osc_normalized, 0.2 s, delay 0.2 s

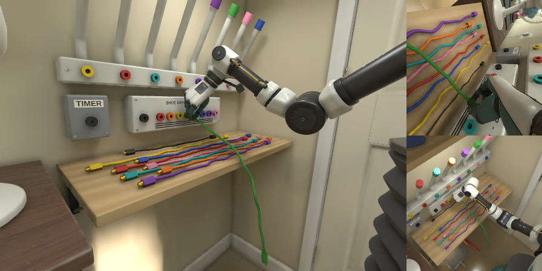R 645 -409 896, 43 -44 -79, 41 87 -26, 3, tips 15 35 124, 16 60 125, 6 45 62, -10 43 56, -22 42 50. Base. Camera 328 266 979, 37 -91 -20, -92 -38 3

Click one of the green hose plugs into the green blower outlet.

[0.004, 0.000, 0.003, 0.000, 0.000, 0.000, 1.00, -0.007, -0.057, 0.038, -0.015, 0.060, 0.044, 0.000, 0.000, 0.000, 0.001, 0.006, -0.007, 0.000, 0.000, 0.000, 0.000, 0.000, 0.000]
